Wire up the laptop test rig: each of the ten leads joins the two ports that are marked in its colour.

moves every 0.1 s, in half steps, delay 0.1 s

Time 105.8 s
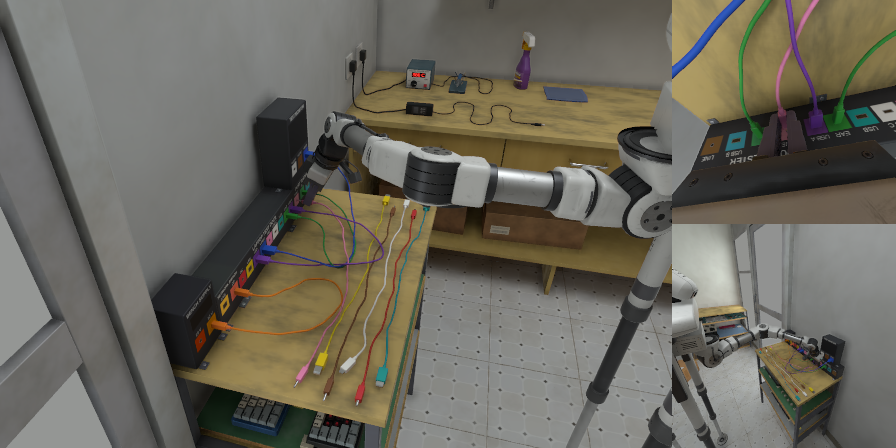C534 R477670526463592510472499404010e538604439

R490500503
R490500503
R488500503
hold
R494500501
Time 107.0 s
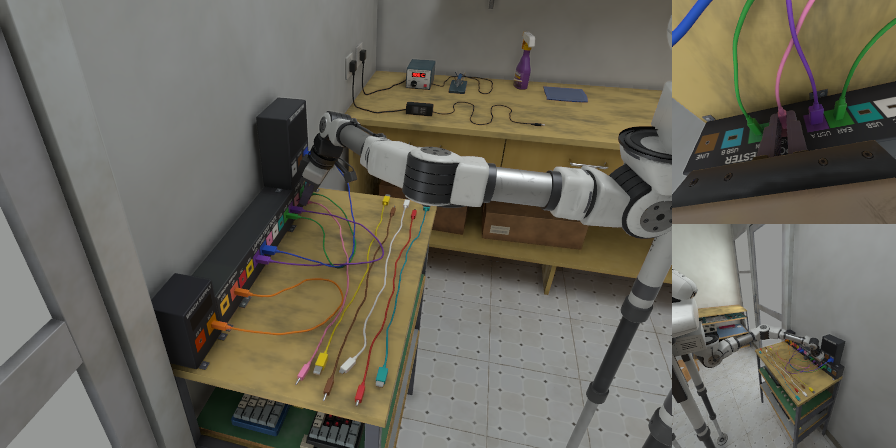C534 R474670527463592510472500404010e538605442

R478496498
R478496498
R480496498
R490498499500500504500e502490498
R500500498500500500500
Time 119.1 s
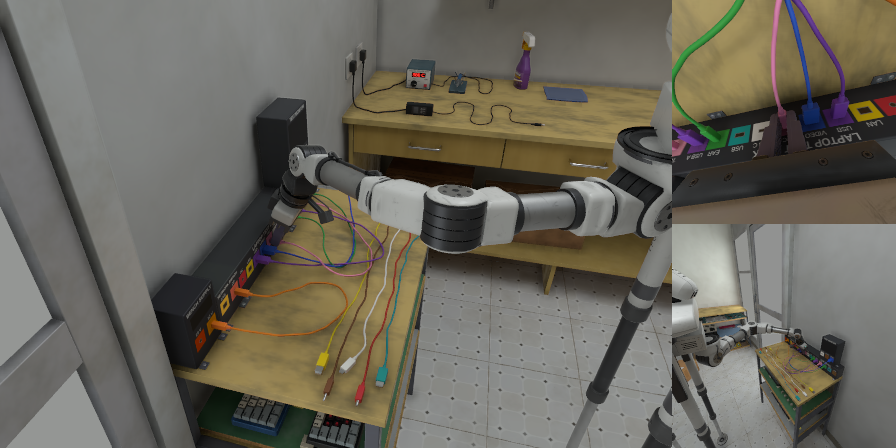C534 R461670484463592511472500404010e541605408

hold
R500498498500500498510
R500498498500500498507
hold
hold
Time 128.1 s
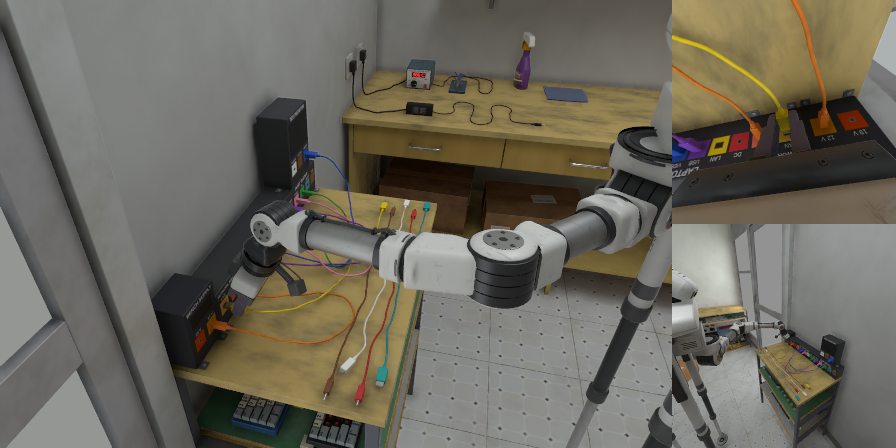C534 R449670429463592510472500404015e552608383

R492500503
R490498503
R488500503
R490500503
hold
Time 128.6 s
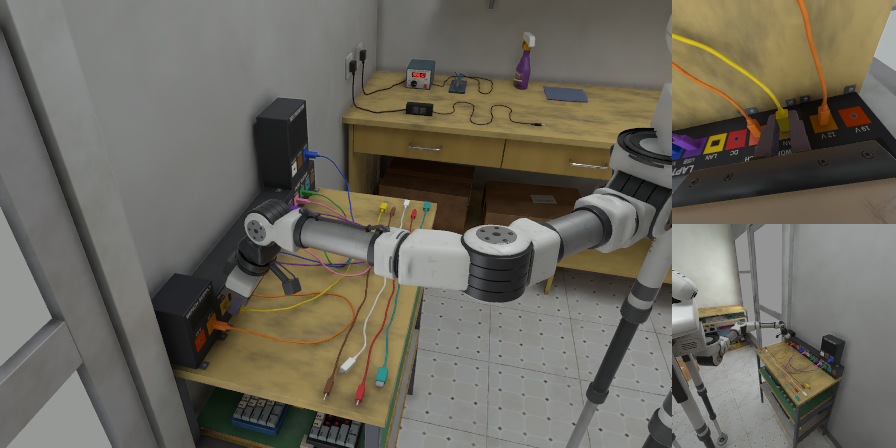C534 R447670430463592510472500404015e550609386

hold
R492500501
R488498503502500502500
R485498505502500504500
R483498504501500506500
R483498504501500506500
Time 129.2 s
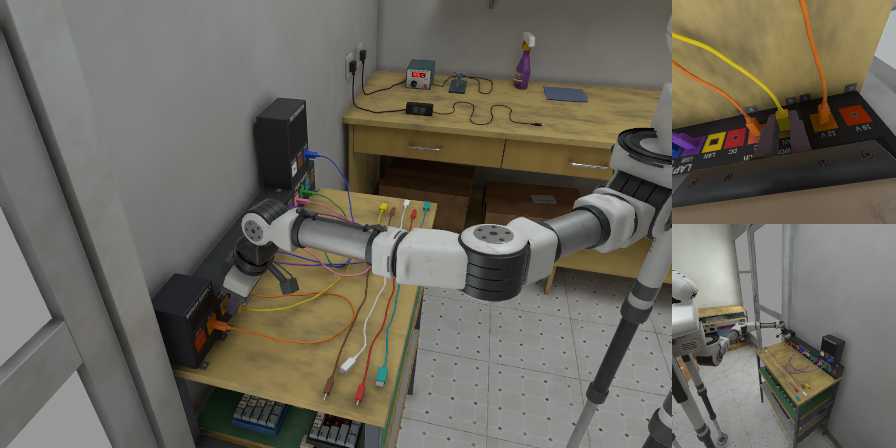C534 R446670430463592511472500404015e550609387

R485498505501500506500
hold
hold
R494498501502500504500
R500498498500500502500
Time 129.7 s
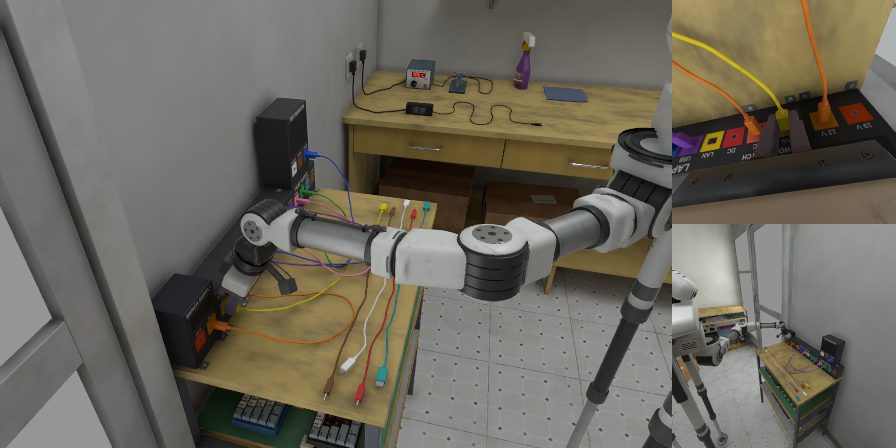C534 R445670430463592511472500404015e550610387

R502498498500500500500
hold
hold
R502500500500500500510
R502500500500500500507
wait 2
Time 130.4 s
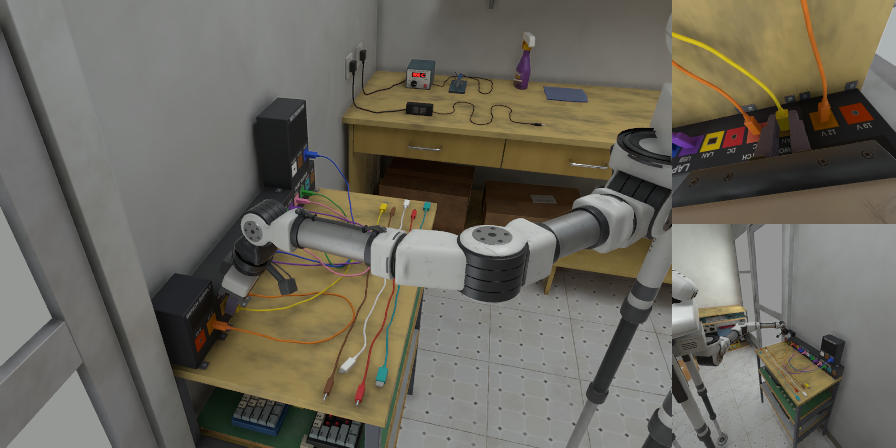C534 R445670430463592511472500404025e550610387

R502496498
R504484498
R510468503e509476491
R528456521500504500500e512466485
R546452543500512500500e516468480
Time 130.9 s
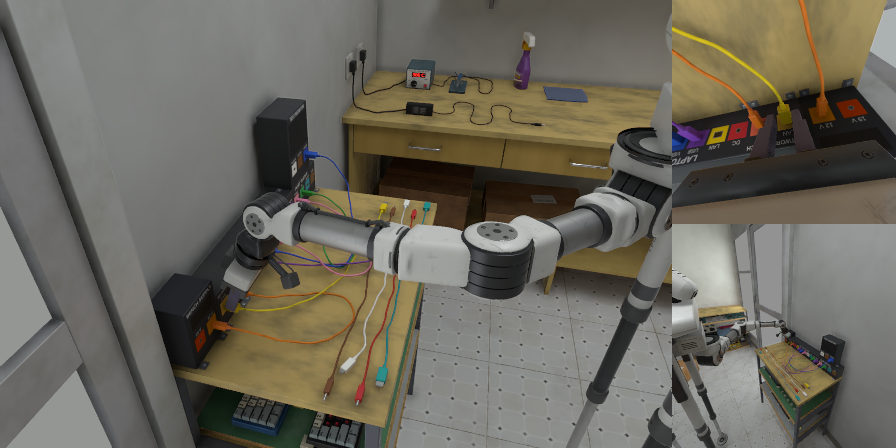C534 R447666430463592511472500404022e551607386

R563466571500526500500e514476481
R573480592500538500500e512486485
R576492602500546498500e502498496
R574498602500550498500e498502504
R572502600500552498500e493506509
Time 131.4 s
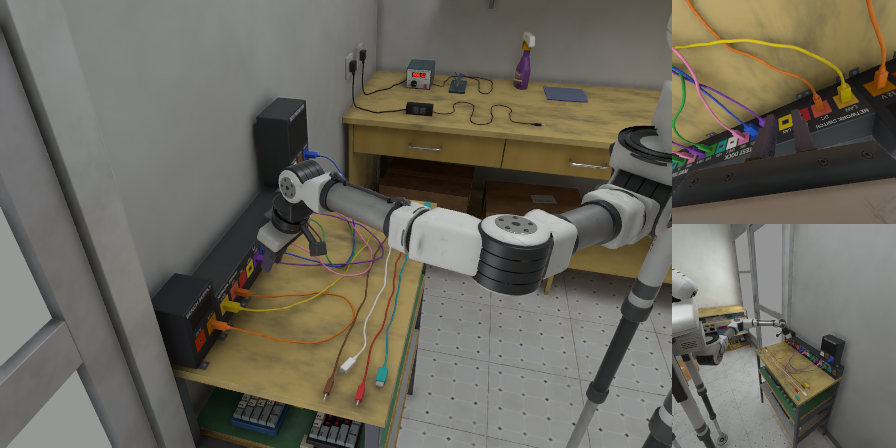C534 R467659454469592523440500420022e554602382

R571502594500552500500e489512513
R567502589500552500500e488512515
R565502587500554498500e486512521
R566500585500554498500e483516524
R566500585500552500500e481514530
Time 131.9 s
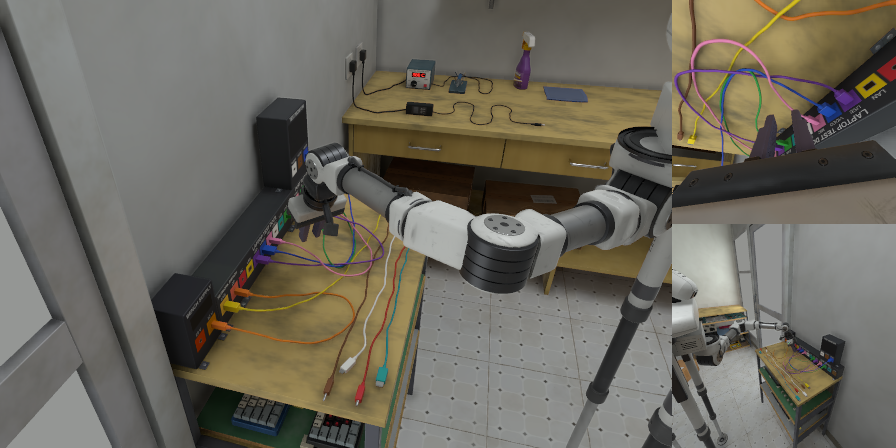C534 R485659478484593534409500458022e550605387

R568500585500552500500e478516536
R569502588500552498500e475512546
R571502592500552498500e475510552
R575502594500552500500e474512558
R578500599502550500500e473512566
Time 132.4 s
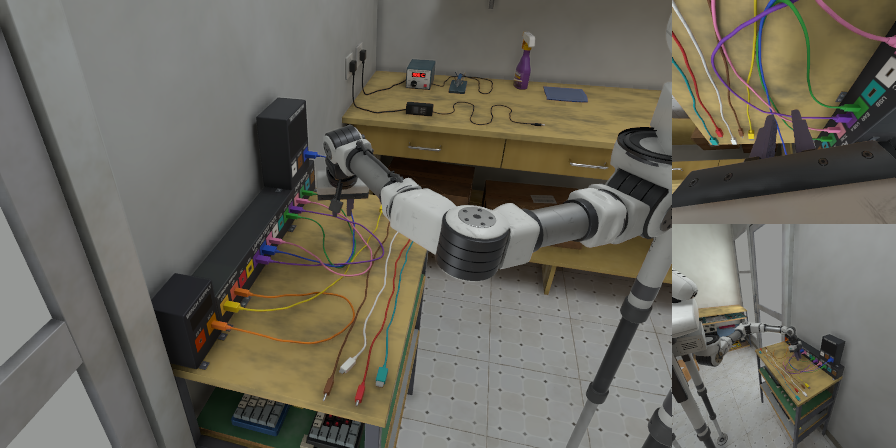C534 R502660500501593538400501500022e545607396

R580500601500544500500e474510574
R578504601500534500500e478502576
R574508600500522498500e482504575
R563516589500512500500e487504567
R551528574e490508557
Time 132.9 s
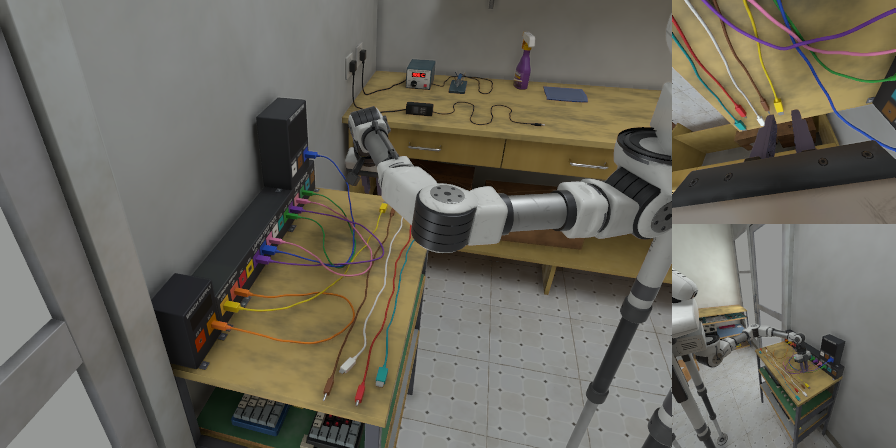C534 R523661528513592536405501532022e538609419

R528536543e496516534
R508536519e497518512
R498524502e498516502
Re502502498
R500502500
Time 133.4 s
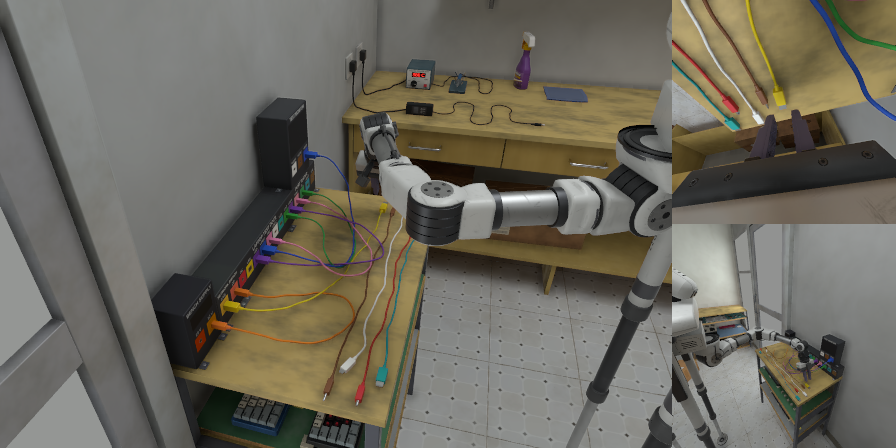C534 R527668534513593536405501532022e537613424

hold
R500502502
R503508506
R507516515
R510522521502500498500
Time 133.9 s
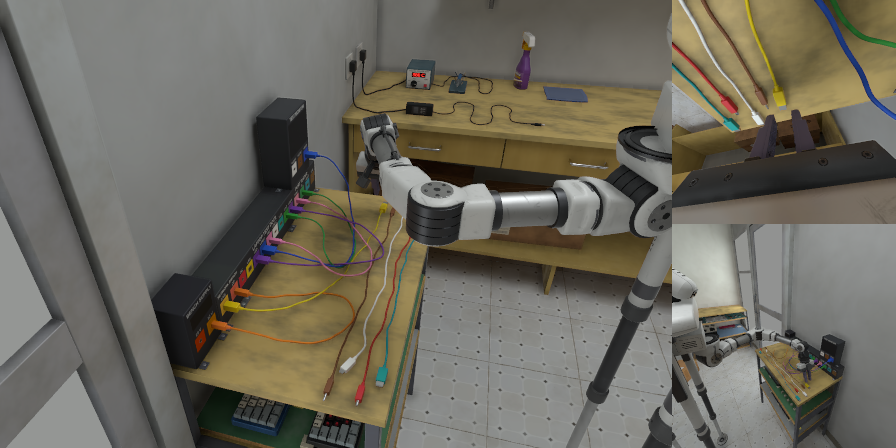C534 R528670535513592536405501532022e537614425

R510526521
R508528519e498508516
R508530517
R505530511
R500528500
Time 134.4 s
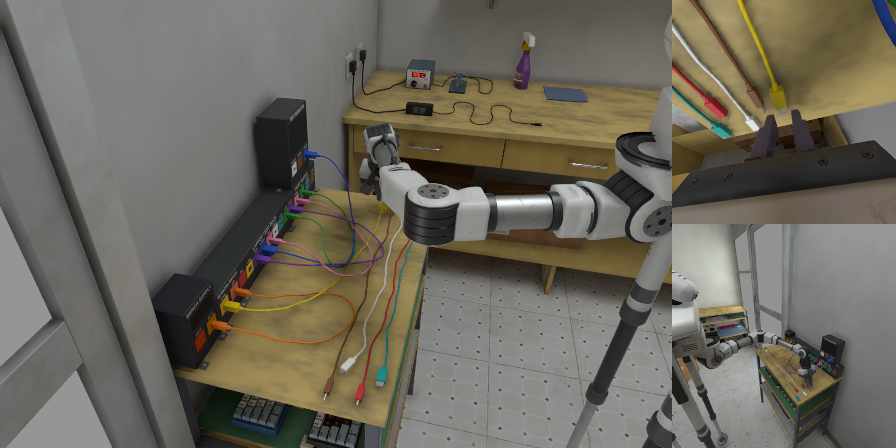C534 R530677540513592537405501532022e537617429

R495522485
R491512473
R489504469
R491500473
R494500483
